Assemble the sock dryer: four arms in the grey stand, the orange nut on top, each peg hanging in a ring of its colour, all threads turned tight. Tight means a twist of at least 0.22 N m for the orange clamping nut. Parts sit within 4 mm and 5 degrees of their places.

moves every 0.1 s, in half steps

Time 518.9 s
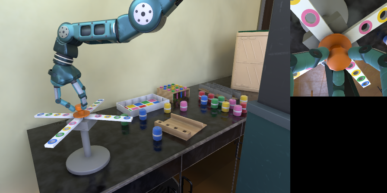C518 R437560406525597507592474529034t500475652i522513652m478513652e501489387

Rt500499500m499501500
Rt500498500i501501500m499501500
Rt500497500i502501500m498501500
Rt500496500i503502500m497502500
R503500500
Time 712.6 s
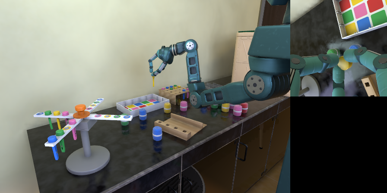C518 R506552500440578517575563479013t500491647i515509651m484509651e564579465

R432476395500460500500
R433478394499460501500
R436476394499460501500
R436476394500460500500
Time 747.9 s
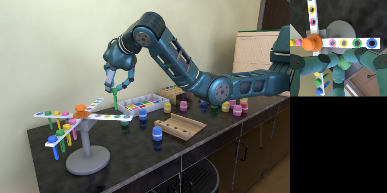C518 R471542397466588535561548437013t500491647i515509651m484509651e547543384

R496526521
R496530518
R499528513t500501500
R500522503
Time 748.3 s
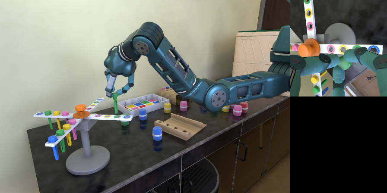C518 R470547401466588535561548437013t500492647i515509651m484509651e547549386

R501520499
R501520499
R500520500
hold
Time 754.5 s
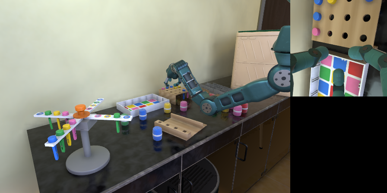C518 R542582555494579561509561421035t500474652i522513653m477513653e580590469

R544518601504510501500
R537514586503508500500
R527512565
R516508546501504501500
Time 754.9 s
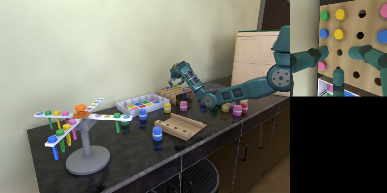C518 R550586573497579562504562422035t500474652i522513653m477513653e585584477

R513506532
R509504522503502500500
R507502518
R504500513
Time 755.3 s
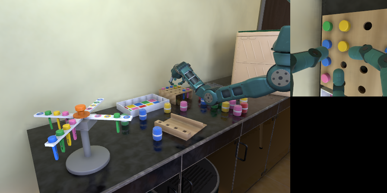C518 R553587579498578563503563422035t500474652i522513653m477513653e586582479

hold
hold
hold
hold
R499512513
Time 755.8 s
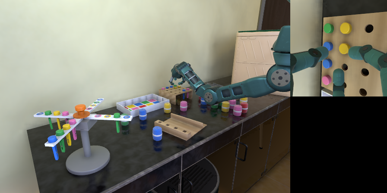C518 R553587580498578563503563422035t500474652i522513653m477513653e587581479

R498522528
R499526535500502500500
R499526533
R499526521
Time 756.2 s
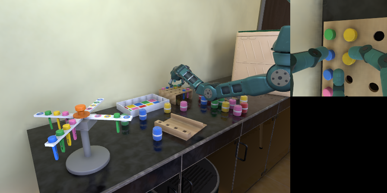C518 R553593587499578563502563422035t500474652i522513653m477513653e587577482

R499524507
R500522500
R500518500
hold
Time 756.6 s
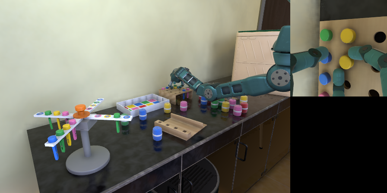C518 R553596587498577563502563423035t500474652i522513652m478513652e587577482

R501506501
hold
Rt500502500i498499500m502499500
Rt500508500i493496500m507496500
Rt500511500i491495500m510494500
Rt500502499i497498499m502499499
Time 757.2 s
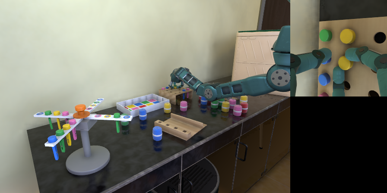C518 R553596587498578563502563422022t500481652i517510653m483510653e587577482

Rt500503497i493496496m506496496
R500504500t500506496i488493493m512493493
Rt500509496i485491492m515491492
hold
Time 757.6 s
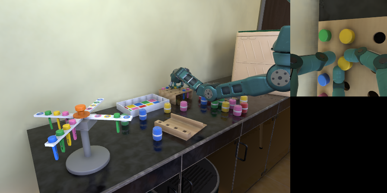C518 R553597587498578563502563422016t500488648i516509651m484509651e587577482

R499500499i486492492
hold
hold
hold
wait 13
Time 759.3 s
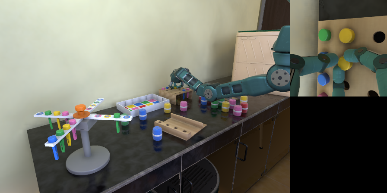C518 R553597587498578563502563422014t500490647i515509651m484509651e587578482

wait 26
R500496500
R500492500
R500490500
R500490500
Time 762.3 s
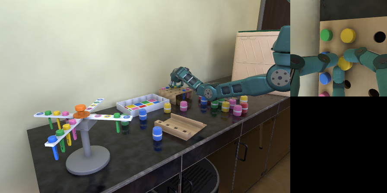C518 R553595587498578563502563422014t500490647i515509651m484509651e587577482

R501490501
R501488501
R501490501
R500488500
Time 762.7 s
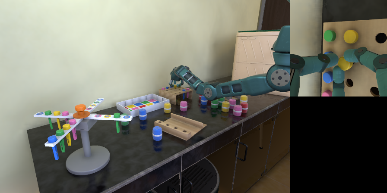C518 R553593587498578563502563422014t500490647i515509651m484509651e587576483

R500478500
R500464500
R501454499
R501452499
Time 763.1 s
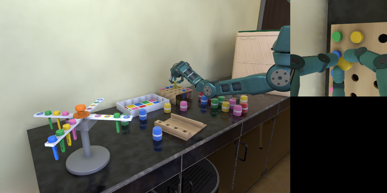C518 R553585587498578563502563422014t500490647i515509651m484509651e586574483

R500468500
hold
hold
hold
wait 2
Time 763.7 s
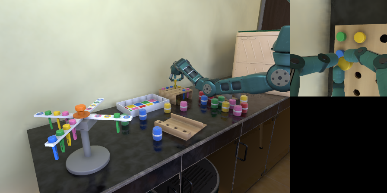C518 R553583587498578563502563422014t500490647i515509651m484509651e586572484

R497500497
hold
hold
hold
hold
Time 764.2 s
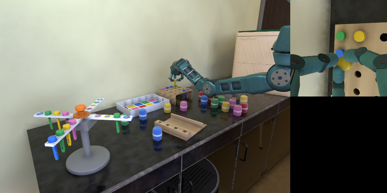C518 R552583587498578563502563422014t500490647i515509651m484509651e586572484

R500480500
R497460497
R490446485500496500500
R478446465500494500500
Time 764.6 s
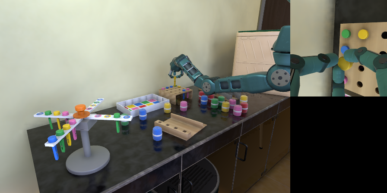C518 R551575585497578563504563422014t500490647i515509651m484509651e585569484

R459452436500490500500
R443462412500486500500
R436470399500482500500
R434476395500480500500
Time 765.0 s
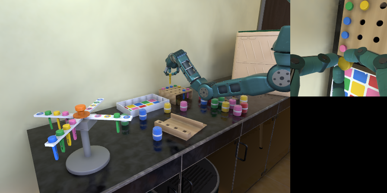C518 R539567567490577563512563424014t500490647i515509651m484509651e579574478

R434480395499480499500
R434480395499480499500
R433480397500480500500
R433480397499478501500
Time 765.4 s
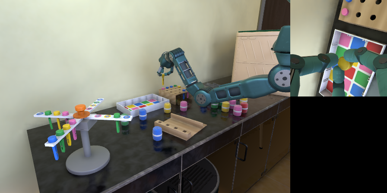C518 R524562545481577561523564426014t500490647i515509651m484509651e572579469

R433480397497478500500
R436478396499478499500
R433478397500478500500
R432478395500476500500
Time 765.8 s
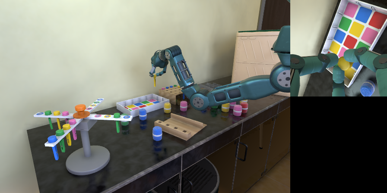C518 R509558523472577557535563431014t500490647i515509651m484509651e564579459

R433478397500476500500
R435478398500476500500
R436480396499476501500
R436478396499476501500
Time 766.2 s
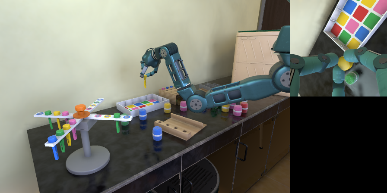C518 R495554502462577551546563438014t500490647i515509651m484509651e557577449

R433478397500476500500
R433480397499476499500
R433480397499478499500
R433478397500478500500
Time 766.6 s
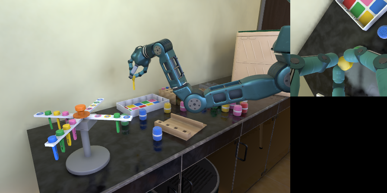C518 R480549480455578544556563446014t500490647i515509651m484509651e550572437

R435478398500476503500
R435478398499476501500
R435478398500478500500
R434480395500478500500
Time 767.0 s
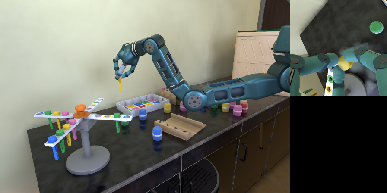C518 R465545458449578536564563456014t500490647i515509651m484509651e546565427

R434484395499478501500
R435484398499480501500
R439488405500482500500
R448490416501484501500
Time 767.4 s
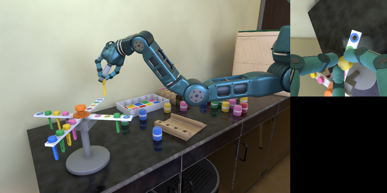C518 R451542437444578528570562465014t500490647i515509651m484509651e543555416

R458494437500488503500
R468496452499492501500
R478498468499494501500
R485498475499494501500
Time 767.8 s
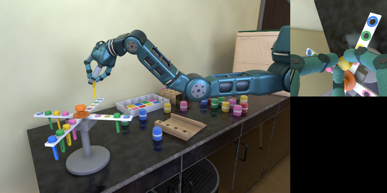C518 R444541428442578525571563469014t500490647i515509651m484509651e542549411

R488500483
R491498489500498500500
R496500493
R499500496
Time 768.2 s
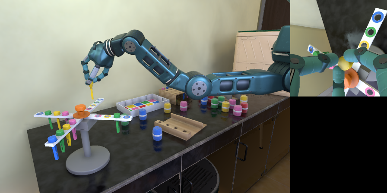C518 R443541426442578524572563470014t500490647i515509651m484509651e542547410

hold
hold
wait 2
R501498501
R503498503
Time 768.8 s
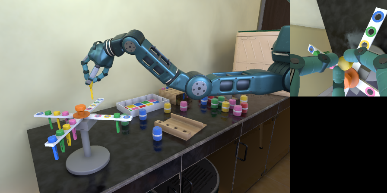C518 R443541426442578524572563470014t500490647i515509651m484509651e542547410

hold
hold
hold
R495514514t500501500i485491492m515491492
R488526527t500502499i484491491m516491491
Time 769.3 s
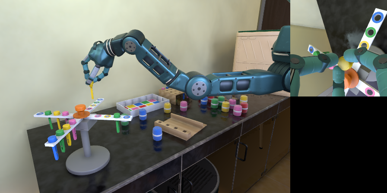C518 R443542427442578524572563470014t500491647i515509651m484509651e542547411

R488532527
R492528517
R496524507
R500520500
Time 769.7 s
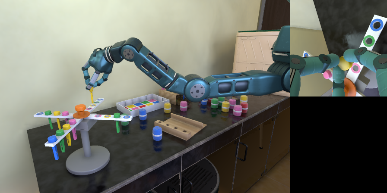C518 R441548431442578524572563470013t500492646i515509651m484509651e542550413

R501522499
R500520500
R500514500
R501504501
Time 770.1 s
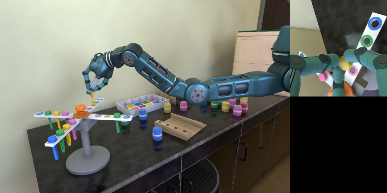C518 R441552431442578524572563470013t500492646i515509651m484509651e542554413

hold
hold
hold
hold
R499498499
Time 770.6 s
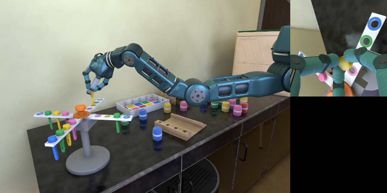C518 R441552431442578524572563470013t500492646i515509651m484509651e543554413

R499498496
hold
hold
hold
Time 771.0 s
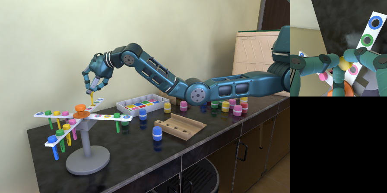C518 R441552430442578524572563470013t500492646i515509651m484509651e542554413

R501522501
R500542503
R500552503
R500546500
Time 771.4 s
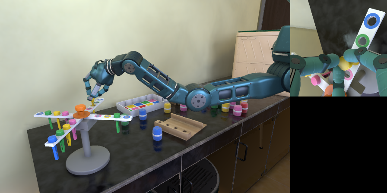C518 R441560431442578524572563470013t500492646i515509651m484509651e543559413

R500536497
R499526499
R499520499
R497524500
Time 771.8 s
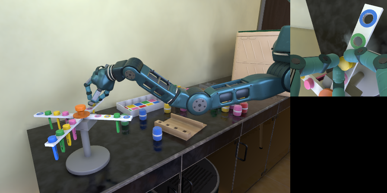C518 R441564431441577524571563470012t500492646i515509651m484509651e544563413

R496530499
R494534500
hold
hold
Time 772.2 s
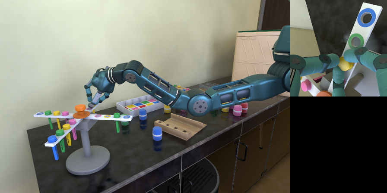C518 R441566431441577524571564471012t500492646i515509651m484509651e545565413

hold
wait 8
R497512497
R499502499
R499500499t500496502i489494495m511494495
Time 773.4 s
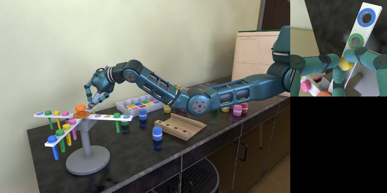C518 R440566431442578524572563470013t500492646i515509651m484509651e545564413

Rt500488505i499499499m501499499
R500500497t500483506i506503501m494503501
R500502500i507504501m493504501
Ri507504502m493504502
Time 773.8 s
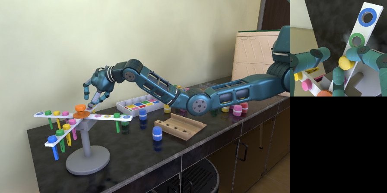C518 R440565431442578524572563470030t500476652i519511651m480511651e544564413

Rm494503502
Ri506503502m495503502
R499502501m495503502
R499486501i506503502m495503502
R500468506
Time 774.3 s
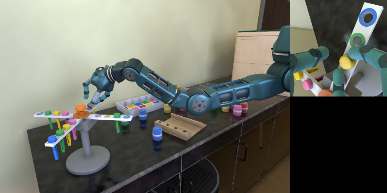C518 R440564431442578524572563470037t500475653i524514653m476514653e544563413

R505452521500502500500i501501500m499501500
R511448544500504500500i498499499m502499499
R514464578500508500500i497498499m503498499
R519484604500510500500
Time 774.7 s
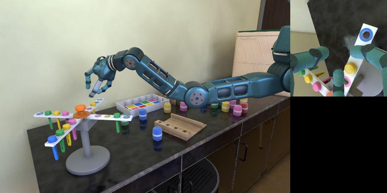C518 R442555439443578526571563468037t500475653i524514653m476514653e543558417

R522502618500510500500
R523510620500508500500
R523512617500508500500
R520512606501508501500
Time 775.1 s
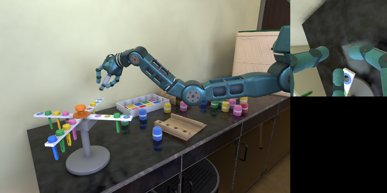C518 R448557464445578529569563463035t500475653i523513653m478513653e545560431

R517512586501508501500
R512510562500508500500
R506504534
hold
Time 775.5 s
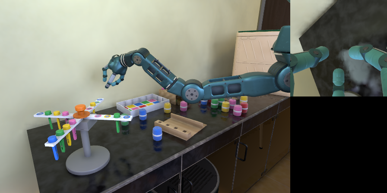C518 R451558478446578532567563460035t500475653i523513653m478513653e547561438

hold
hold
R500504500
R501518501e501520501
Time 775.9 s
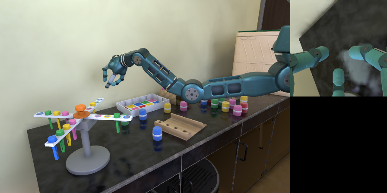C518 R451559478446578532567563460035t500475653i523513653m478513653e547561438

R501534501e500536500
R501544501e500546500
R499538501e500540500
R500528500e499528499
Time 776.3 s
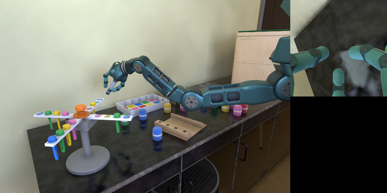C518 R451568478446578532567563460035t500475653i523513653m478513653e547569438

hold
hold
R516504518500504500500
R532510542500508500500
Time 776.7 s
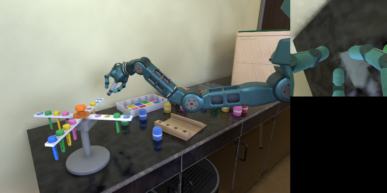C518 R453569481446578533566563459035t500475653i523513653m478513653e547572438

R549514567500512500500
R562516582500514500500
R572516592500518500500
R574518596500520500500
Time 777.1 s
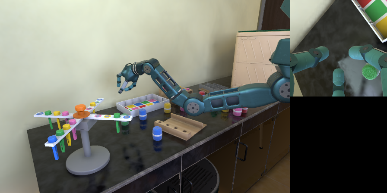C518 R467572498450577539561563452035t500475653i523513653m478513653e552579446

R574518596500520500500
R572518595501518499500
R574516593501520499500
R575518595500520500500
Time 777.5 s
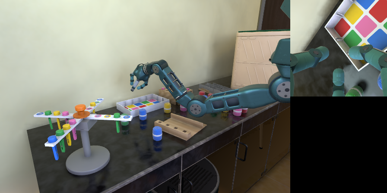C518 R483576518456577546553563444035t500475653i523513653m478513653e559585455

R575518598500520500500
R572518598499520499500
R574516596500520500500
R575518598500520500500
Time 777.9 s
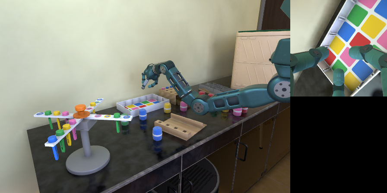C518 R499579538463578551545563437035t500475653i523513653m478513653e567588464

R575518598501520499500
R574518596501520499500
R572518595500520500500
R572516595500520500500
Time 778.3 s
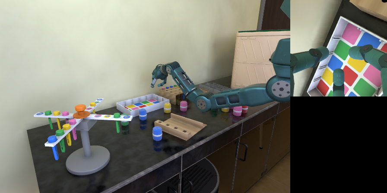C518 R516583558471578556536563431035t500475653i523513653m478513653e574587472

R567514587500516500500
R559514574500514500500
R545512557501512501500
R532506542503508500500
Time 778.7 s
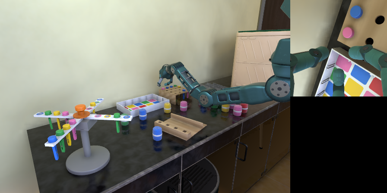C518 R527586573476578558529563428035t500475653i523513653m478513653e580584479

R522504529501506499500
R517504522500504500500
R513504515
R509502511500502500500
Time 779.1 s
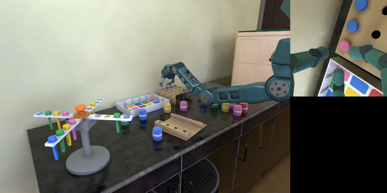C518 R531587577478578559527563427035t500475653i523513653m478513653e582582481

R506500508
hold
hold
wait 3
R499500499
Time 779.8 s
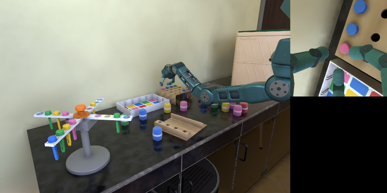C518 R531587578478578559527563427035t500475653i523513653m478513653e582582482

hold
R497500497
hold
hold
